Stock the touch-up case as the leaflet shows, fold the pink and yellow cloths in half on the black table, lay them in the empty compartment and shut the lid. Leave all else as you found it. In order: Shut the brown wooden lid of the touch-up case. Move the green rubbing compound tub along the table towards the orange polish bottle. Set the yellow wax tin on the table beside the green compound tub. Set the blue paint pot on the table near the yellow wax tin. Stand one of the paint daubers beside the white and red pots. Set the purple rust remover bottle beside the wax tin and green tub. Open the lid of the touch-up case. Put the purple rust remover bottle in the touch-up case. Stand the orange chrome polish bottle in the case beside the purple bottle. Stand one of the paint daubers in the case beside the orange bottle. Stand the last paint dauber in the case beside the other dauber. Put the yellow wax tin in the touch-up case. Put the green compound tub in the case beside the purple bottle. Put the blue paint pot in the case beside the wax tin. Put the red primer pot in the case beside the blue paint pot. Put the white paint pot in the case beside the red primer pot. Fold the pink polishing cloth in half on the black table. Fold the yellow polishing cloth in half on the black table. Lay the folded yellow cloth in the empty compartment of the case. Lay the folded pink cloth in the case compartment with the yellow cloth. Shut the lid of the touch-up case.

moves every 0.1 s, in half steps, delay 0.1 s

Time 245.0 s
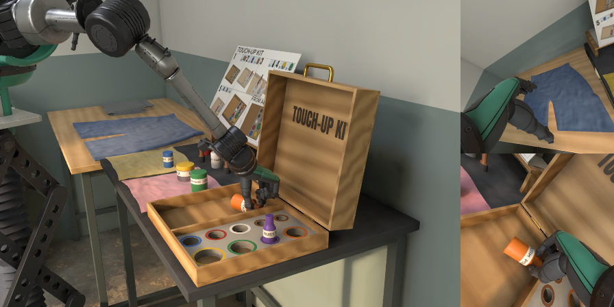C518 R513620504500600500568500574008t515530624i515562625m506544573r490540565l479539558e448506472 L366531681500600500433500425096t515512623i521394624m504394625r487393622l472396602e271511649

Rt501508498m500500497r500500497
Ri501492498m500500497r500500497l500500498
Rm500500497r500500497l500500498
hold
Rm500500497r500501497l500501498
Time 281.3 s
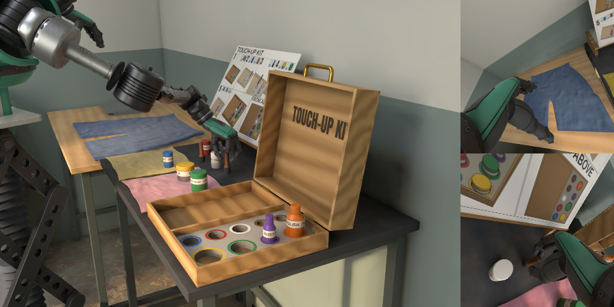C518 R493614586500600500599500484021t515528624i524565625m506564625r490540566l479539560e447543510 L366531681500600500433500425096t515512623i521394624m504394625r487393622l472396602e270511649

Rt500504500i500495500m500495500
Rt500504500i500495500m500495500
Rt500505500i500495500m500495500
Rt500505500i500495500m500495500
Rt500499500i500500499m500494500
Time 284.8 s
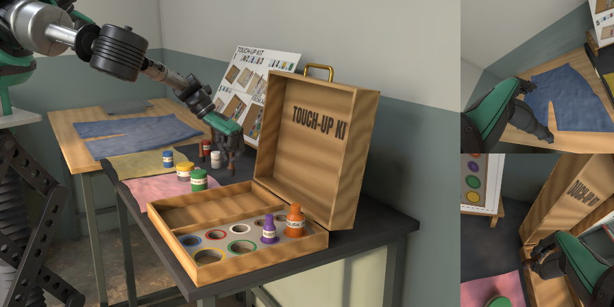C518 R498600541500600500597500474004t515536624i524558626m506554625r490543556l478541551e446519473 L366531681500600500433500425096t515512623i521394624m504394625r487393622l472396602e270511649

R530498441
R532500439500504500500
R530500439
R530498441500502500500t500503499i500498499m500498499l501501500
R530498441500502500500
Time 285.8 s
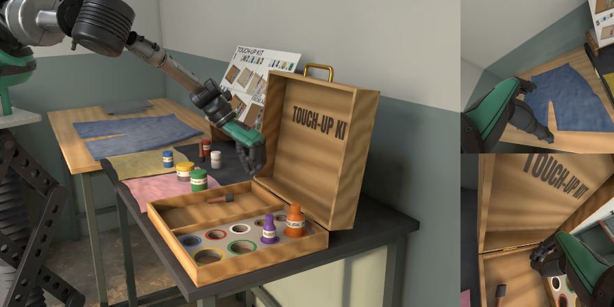C518 R510600516500600500595500470000t516540624i523551626m507551625r490540566l479538560e443506465 L366531681500600500433500425096t515512623i521394624m504394625r487393622l472396602e270511649

Rt501508497i499495498m499495498r500500497l501500497
Ri499496499m500497499r500500498l501500498
Rt500498500i501507502m499494494r500500498
Rt500481503i500526504m498488480r501500500
Rt498462503i495545501m499489463r500500501l500500501
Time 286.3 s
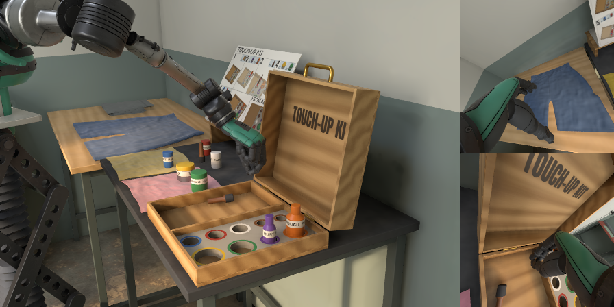C518 R510600517500600500595500470000t516541624i524552626m506549624r490540564l479539558e443506465 L366531681500600500433500425096t515512623i521394624m504394625r487393622l472396602e270511649

Rt498461501i491545496m501497462r500500502
Rt500465496i492525496m502505473l500500501
Ri495512496m501505488l500500501
Rt501489497m500503495r500500501
hold
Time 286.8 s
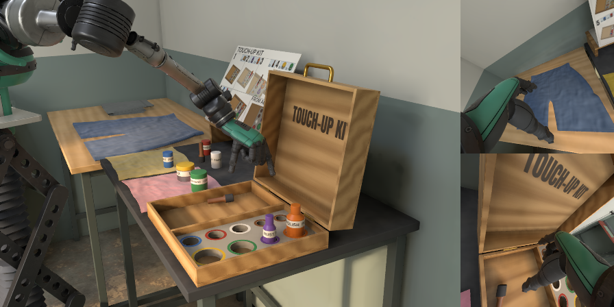C518 R510600517500600500595500470065t515492624i516603625m506542576r490540565l479539559e443506465 L366531681500600500433500425096t515512623i521394624m504394625r487393622l472396602e270511649

Ri500501500
hold
hold
R498500500502504500500t500509501i500497501
R496502500502508498500t500514501i500492501
R492502502502514498500t500515501i500488501
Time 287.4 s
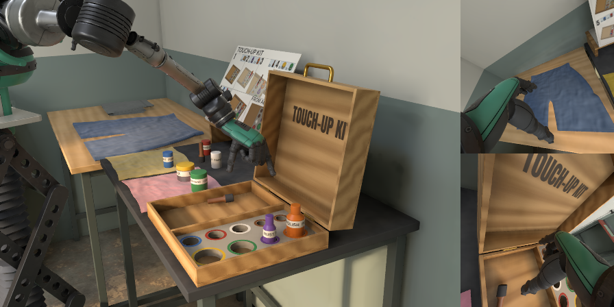C518 R510600517500600501595500468064t515493624i515602625m506543574r490540566l479539559e443506465 L366531681500600500433500425096t515512623i521394624m504394625r487393622l472396602e270511649

R490504504504518498500t500513500i500490500
R488504506504522496500t500513500i500494499
R486506506504524496500t500513500i500493499
R484506506504524496500t500513500i500490500
R486506506504526496500t500510500i500489500
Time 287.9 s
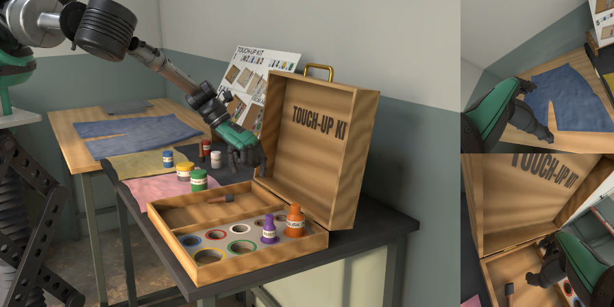C518 R507601518503600504588499452035t515515624i515586625m506543574r490540566l479539559e443509466 L366531681500600500433500425096t515512623i521394624m504394625r487393622l472396602e270511649

R486506506504526496500t500508500i500488500
R486506506506526496500t500508500i500488500
R486506506506524496500t500508500i500487500
R484506506504524498500i500490500
R484508508504524498500t500504499i500494499m500500499r500500499
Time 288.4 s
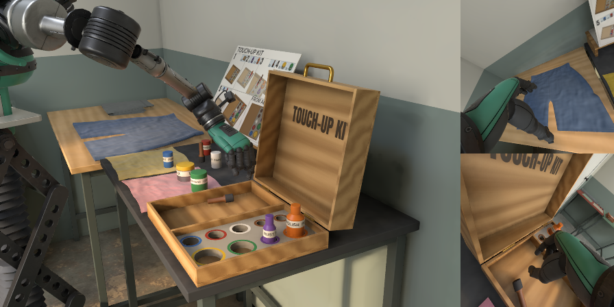C518 R504603519508599507575498433012t515528624i515567626m506543574r490540566l479539559e444512468 L366531681500600500433500425096t515512623i521394624m504394625r487393622l472396602e270511649

R486506506504526496500t499500500i500497500m500500501r499500500
R486508506504526496500t500499500i500498500m500500501
R486508506504526496500t500503499i500494498m500500499r500500499
R488508508506524496500t500501500i500498500m500501500r501500500
R488508508504524496500t500501500i500498500
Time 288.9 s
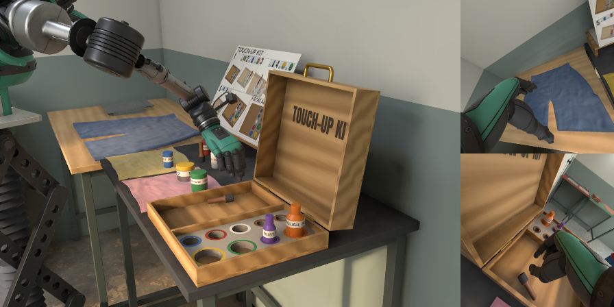C518 R500605521513599508557499418005t515531624i516560625m506543574r490540565l479539559e445517470 L366531681500600500433500425096t515512623i521394624m504394625r487393622l472396602e270511649

R488508508502526498500t501504499i501496499m500500499r500500499l500501499
R490508508502526498500t500500501i500501500m500499500r500500501l500501500
R492508508502526498500t500501500i500499500
R492510508500526498500t500504499i500496499m500500499r500501499l500500499
R490512510500526498500t500501500i500502500m500501500r499500500l500499500
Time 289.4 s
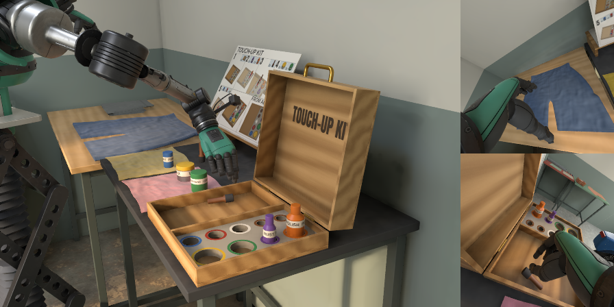C518 R498607523517598507537500407003t515533624i516558625m506543574r490540566l479540559e446523474 L366531681500600500433500425096t515512623i521394624m504394625r487393622l472396602e270511649

R490516512500526498500t500499501m500500501
R490520510502526498500i499504501m500500501r500500501
R492520508502524498500
R496520504500518498500
R498518504500512500500
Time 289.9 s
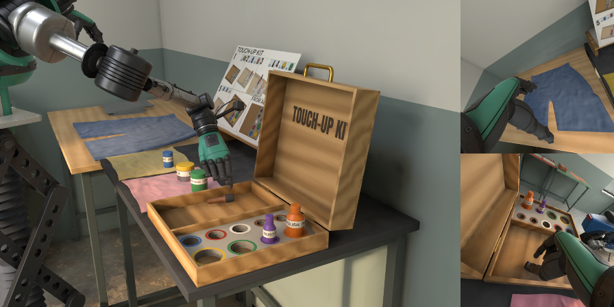C518 R495611525520598504516500401004t515533625i516560625m506544574r490540566l478539559e446531480 L366531681500600500433500425096t515512623i521394624m504394625r487393622l472396602e270511649

R498518502
R500518500
hold
hold
R500500500
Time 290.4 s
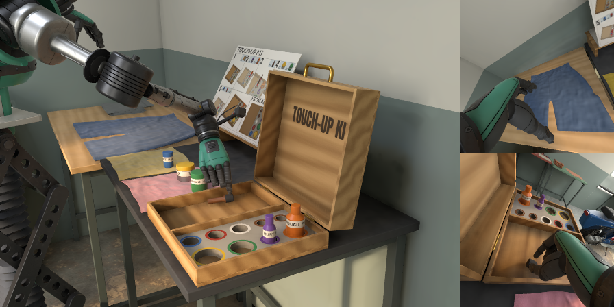C518 R495615526520598503512500401004t515533625i516560625m506544574r490540566l478539559e446534482 L366531681500600500433500425096t515512623i521394624m504394625r487393622l472396602e270511649

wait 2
R500502500
R500506500
R498510500500500498500
R498510500
R498508500
R500508500
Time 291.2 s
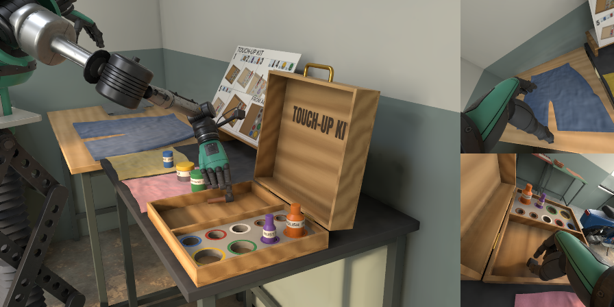C518 R495617526521598503512500401004t515533625i516560625m506544574r490540566l478539559e445535483 L366531681500600500433500425096t515512623i521394624m504394625r487393622l472396602e270511649

R500508500
R500510500
R500510500
R500508500
R500498500
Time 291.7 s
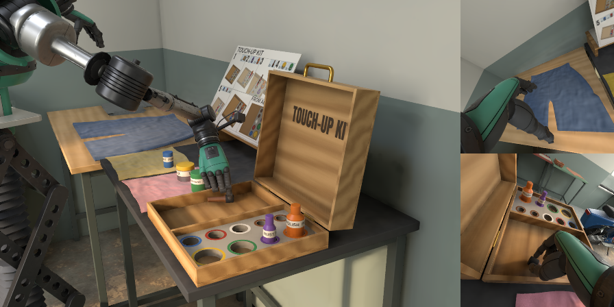C518 R495619526521598503512500401004t515532625i515561625m506544574r490540566l478539559e445536484 L366531681500600500433500425096t515512623i521394624m504394625r487393622l472396602e270511649

Rt499501499
hold
hold
hold
hold
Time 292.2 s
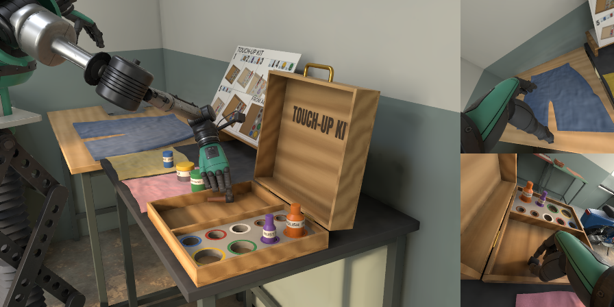C518 R495619526521598503512500401005t515532624i515561625m506544574r490540566l478539559e445536484 L366531681500600500433500425096t515512623i521394624m504394625r487393622l472396602e270511649

Rt500502500i500498500
R500500498498496500500t501506498i501494498m500500498r500500498l501501499
R500500494498490502500t501503499i501496499m500500497r500500497l501501497
R500502490498484504500t500503499m500500497r500500497
R500500488500478504500m500500497r500500497l500500498
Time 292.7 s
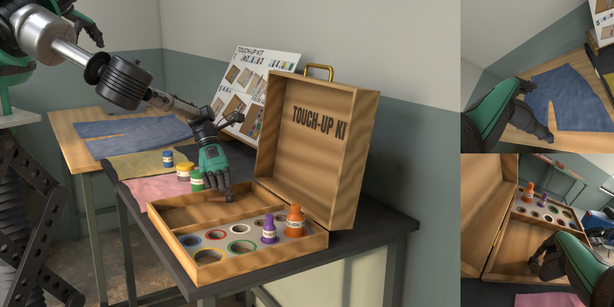C518 R495619525520598503515499401003t516533624i516559625m506544573r490540564l479539558e445536483 L366531681500600500433500425096t515512623i521394624m504394625r487393622l472396602e270511649

R500500488498474504500t499505499i500497499m500500497l500501498
R500502484498474504500t499505499i500497499m500500497r500501498
R498504486498474506500i500497499m500500497r500501498l500501498
R498504486498472506500t499504499m500500497r500501498
R498504486498472506500r500501498l500500498
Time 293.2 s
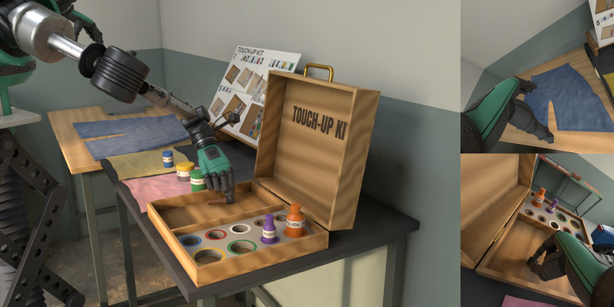C518 R495619523516599506536500407000t516536623i516557624m506544568r490541561l479541555e445531478 L366531681500600500433500425096t515512623i521394624m504394625r487393622l472396602e270511649

R496502486498472504500t498502500i500499500l500500499
R496502488496472504500t498501500i500501500
R496504488494472504500t498500500m500500501l500500501
R496504488494472504500t498499500i500502500m500500502r500499501l501499502
R496502488496472504500t498498500i499502501m500500503r500499502
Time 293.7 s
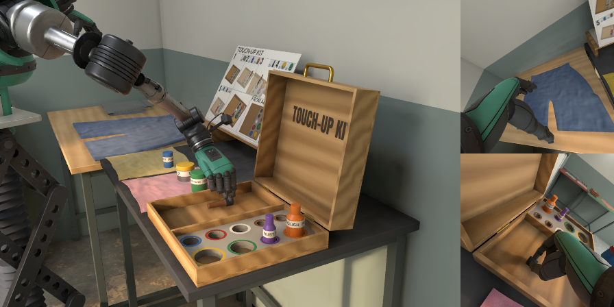C518 R495619520511599506558499418000t516536623i516557624m506544566r490542559l478541553e444525473 L366531681500600500433500425096t515512623i521394624m504394625r487393622l472396602e270511649

R494502488496472506500t498499500r500499503l500499502
R494502488494472504500t499502500i500498500r499500501l500500501
R496500490494472504500t499502500i500498499
R496502492496472504500t499500500i500499500
R496502492496472504500i500501500
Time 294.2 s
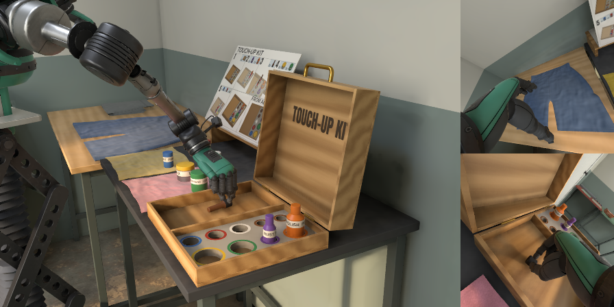C518 R493619517506600504576498435001t516535624i516558625m506544569r490541561l479540556e444520469 L366531681500600500433500425096t515512623i521394624m504394625r487393622l472396602e270511649

R494502490496472504500t499499500m500500501r500500501l500500501
R494502490496472504500
R496500492496474504500m500500502r500500502
R498500494496476504500t500502500i500498500
R498500494496480502500i500497499m500500499r501500500l501500500
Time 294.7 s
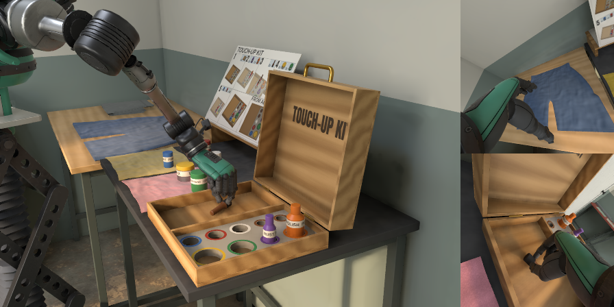C518 R492619515502600501590499456002t516534624i516559625m507544570r490541562l478540556e443514467 L366531681500600500433500425096t515512623i521394624m504394625r487393622l472396602e270511649

R498500496498486502500r500500499l501500499
R498500498498492502500i500499500
R500500500500496500500t500501500
R500502500i500501501m500500501l500500501
Rr500500501
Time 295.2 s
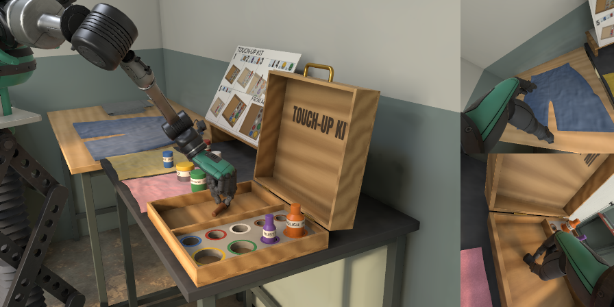C518 R491618514500600499594500467001t516535624i516559625m507544570r490541562l479540556e443512466 L366531681500600500433500425096t515512623i521394624m504394625r487393622l472396602e270511649

Rt500499500
R500500500t500499500
R500496500t499500500r500500499
R500492500t500499500i500501500l500500499
R500488498m500500499
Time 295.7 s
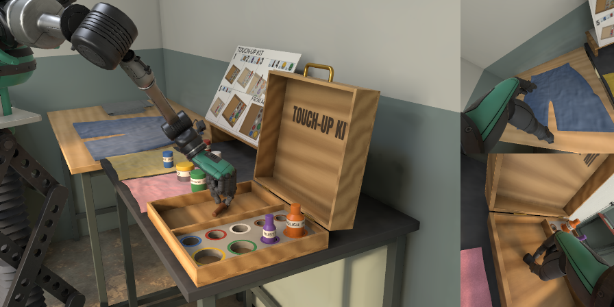C518 R491618514500600500594500467003t516534624i516560626m507544571r490541563l478540557e443511466 L366531681500600500433500425096t515512623i521394624m504394625r487393622l472396602e270511649

R498486494500504500500t500495500i499505500m500500501r500500501l500500501
R494488488500508500500t500493500i499507500m500500502r500500502
R491492482500512500500
R487498478500514500500m500500502r500500502l501500502
R489498476500514500500r500500502
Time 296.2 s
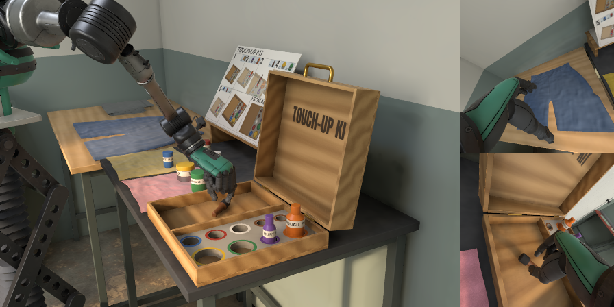C518 R490616512500600500592500462012t515528624i515566626m507544572r490541564l478540557e442508465 L366531681500600500433500425096t515512623i521394624m504394625r487393622l472396602e270511649

R489500476500514500500
R489502478500512502500m500499501l500499501
R490506486500510502500
R496508492
R498508498
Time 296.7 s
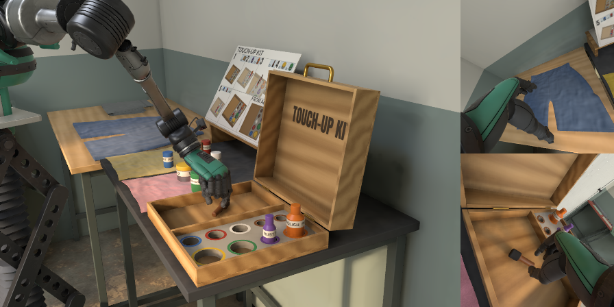C518 R487616506500600500588500452013t515527624i515567626m507543574r490541566l478539560e442506464 L366531681500600500433500425096t515512623i521394624m504394625r487393622l472396602e270511649

R500506500
R500504500
hold
hold
hold
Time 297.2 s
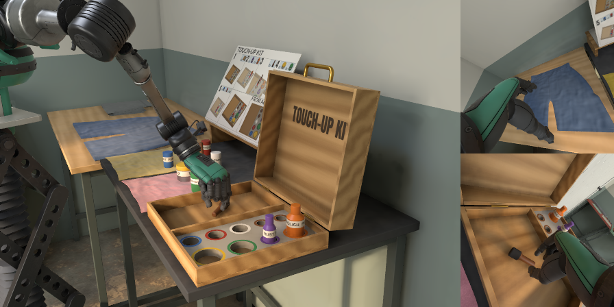C518 R487618506500600500587500451013t515527624i515567626m507543574r490541566l478539560e442507464 L366531681500600500433500425096t515512623i521394624m504394625r487393622l472396602e270511649

R500502502
R500504502
R502506502500498500500
R502508500
R500510500500498498500
R500508500
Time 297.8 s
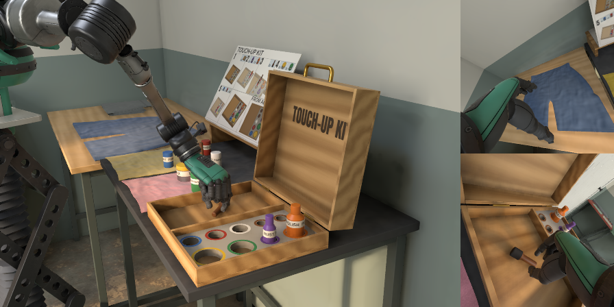C518 R487619506500600500588500452013t515527624i515567626m507543574r490541566l478539560e442509465 L366531681500600500433500425096t515512623i521394624m504394625r487393622l472396602e270511649

R500508502502498500500
R502508502
R500508502500498500500
R500508500
R500508500
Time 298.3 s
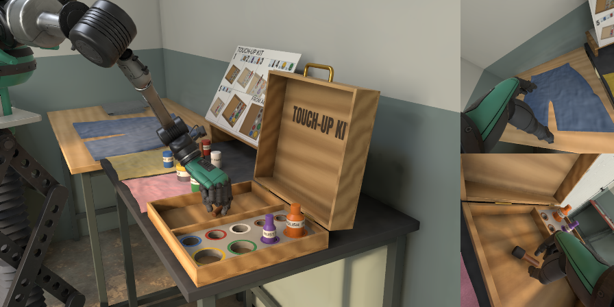C518 R488621507500600500588500453013t515527624i515567626m507543574r490541566l478539560e442510465 L366531681500600500433500425096t515512623i521394624m504394625r487393622l472396602e270511649

R500508500
R500500500
Ri500501500
hold
hold
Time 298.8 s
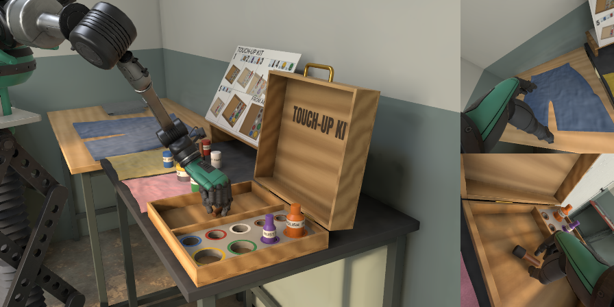C518 R488622507500600500588500453013t515527624i515567626m507543574r490541566l478539560e442511465 L366531681500600500433500425096t515512623i521394624m504394625r487393622l472396602e270511649

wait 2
Rt500501500i500498500
Rt499504500i500495500
Ri500494500
Rt500504500i501494500
Rt500504500i501494500
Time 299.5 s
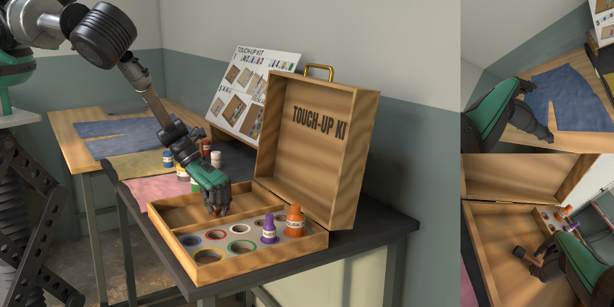C518 R488622507500600500588500453007t515530624i515563626m507543574r490541566l478539560e442511465 L366531681500600500433500425096t515512623i521394624m504394625r487393622l472396602e270511649

Ri501494500
Rt500503500i500493499
Rt500501500i500496499
Rt501506498i501493497m500500498r500500499l501501498
Rt501508497i501493497m500500497r500500497
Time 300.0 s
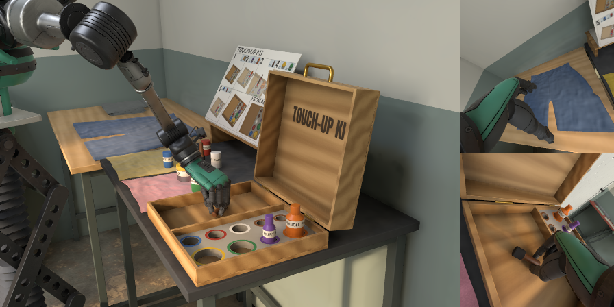C518 R488622507500600500588500453003t515532625i516558626m507543574r490541566l478539560e442511465 L366531681500600500433500425096t515512623i521394624m504394625r487393622l472396602e270511649

Rt501509498i501492498m500500497l501500497
Rm500500497r500500497l500500497
Rt500507498m500500497r500500497
R500500500m500500497r500500497l500500498
Rt501507498m500500497r500500497l501501498
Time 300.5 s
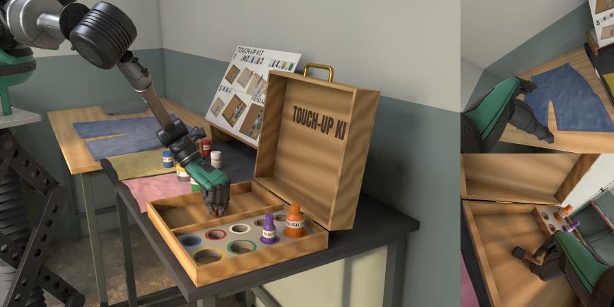C518 R488622507500600500588500453002t515533624i516557626m507543569r490541561l479539555e442511465 L366531681500600500433500425096t515512623i521394624m504394625r487393622l472396602e270511649

hold
Rm500500497r500501498l500501498
hold
R500498500
R500496500
R500492500
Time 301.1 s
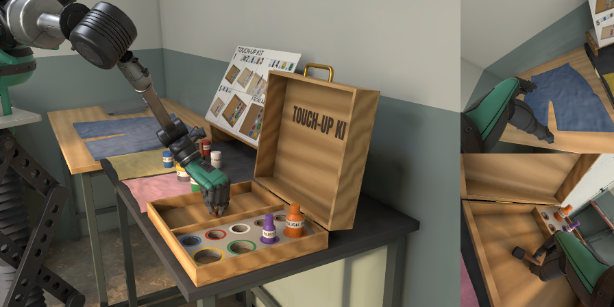C518 R488622507500600500588500453002t515533624i516557626m507544565r490541558l479541553e442511465 L366531681500600500433500425096t515512623i521394624m504394625r487393622l472396602e270511649

R500490500
R500488500
R500486500
R500486500
R500486500
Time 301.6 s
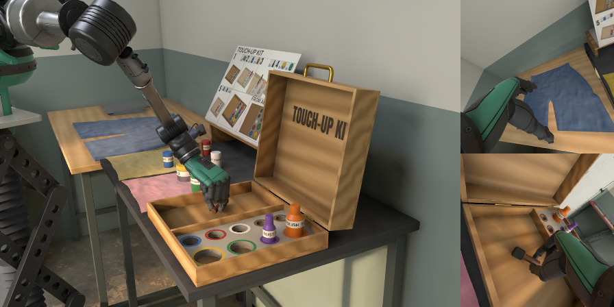C518 R488619507500600500588500453002t515533624i516557626m507543565r490541558l479541552e442509465 L366531681500600500433500425096t515512623i521394624m504394625r487393622l472396602e270511649

R500484500
R500484500
R500486500
R500490500
R500492500
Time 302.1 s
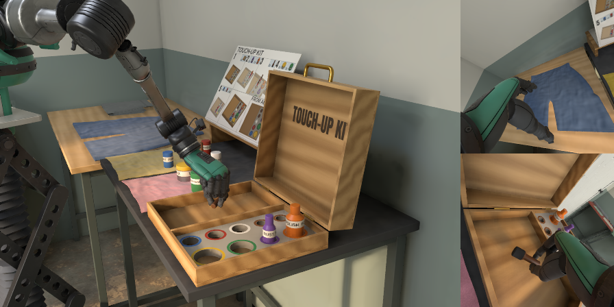C518 R488616507500600500588500453002t515533624i516557626m507543565r490541558l479541552e442506464 L366531681500600500433500425096t515512623i521394624m504394625r487393622l472396602e270511649

R500494500
hold
hold
hold
R500498502498496500500
R500496502494492502500
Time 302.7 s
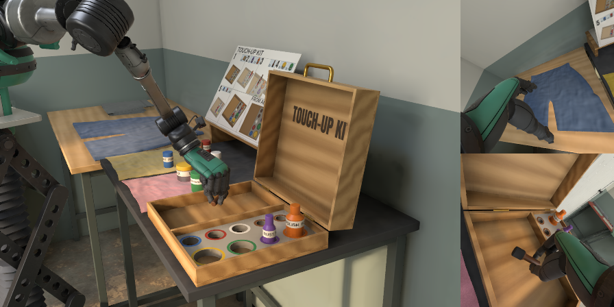C518 R488615507500600500588500453002t515533624i516557626m507543565r490541558l479541552e442505464 L366531681500600500433500425096t515512623i521394624m504394625r487393622l472396602e270511649

R500494504490490504500
R500494506488486504500
R500494508484484504500
R500492508482482505500
R500492506482480505500
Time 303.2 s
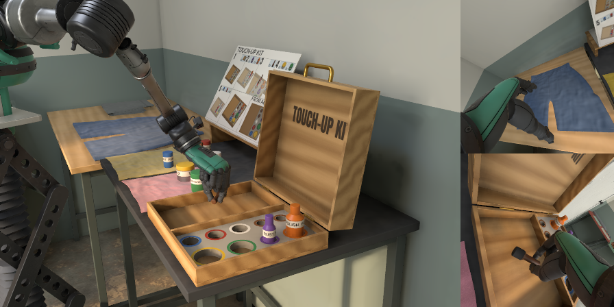C518 R488613507498600491593498463002t515533624i516557626m507543565r490541558l479541552e442506464 L366531681500600500433500425096t515512623i521394624m504394625r487393622l472396602e270511649

R500492506482480505500
R500494508482480505500
R500494510482482505500
R500494508482482503500
R500496508482480503500
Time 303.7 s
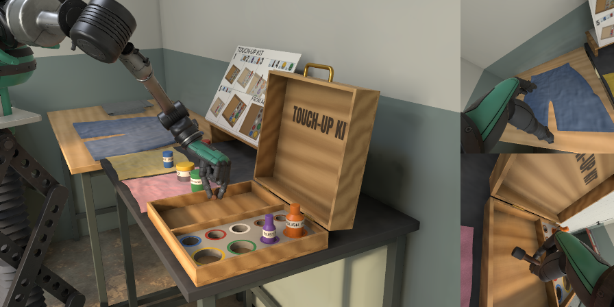C518 R488612509496597474598499480002t515533624i516557626m507543565r490541558l479541552e443509465 L366531681500600500433500425096t515512623i521394624m504394625r487393622l472396602e270511649

R498498510482480503500
R498498512482480501500
R498498512482480499500
R498500512482480497500
R496502512482480497500
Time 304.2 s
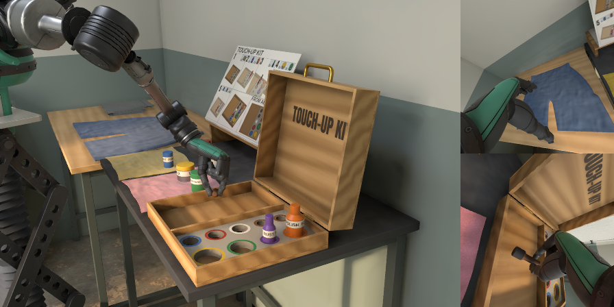C518 R487611511500591459600499498002t515533624i516557626m507543565r490541558l479541552e443513466 L366531681500600500433500425096t515512623i521394624m504394625r487393622l472396602e270511649

R496502512484480498500
R496504512484480498500
R496504512482480497500
R496504512482480497500
R498504512482478495500
